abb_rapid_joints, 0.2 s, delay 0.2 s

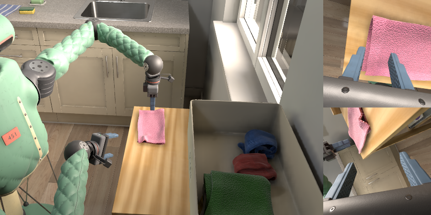R joints 83 31 -98 144 -154 44 150, 433 164 59, 21 86 -47, -11 -46 -88, 74. L joints 71 96 -71 132 94 -85 53, 489 505 48, 2 -7 -100, 28 -96 8, 40. Torso joints 463. Camera 897 -750 933, -23 79 -56, 96 30 3
T_ROB_R: MoveAbsJ [82.7,30.9,-98.3,143.7,-153.8,44.2,150.1], vmax, fine, tool0;
T_ROB_R: g_MoveTo 74.4;
T_ROB_L: MoveAbsJ [71.1,95.9,-71.2,132.0,93.7,-85.0,52.6], vmax, fine, tool0;
T_ROB_L: g_MoveTo 40.2;
Set_torso [463.3];

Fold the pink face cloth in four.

T_ROB_L: MoveAbsJ [68.9,95.9,-72.8,131.9,91.4,-82.0,52.4], vmax, fine, tool0;
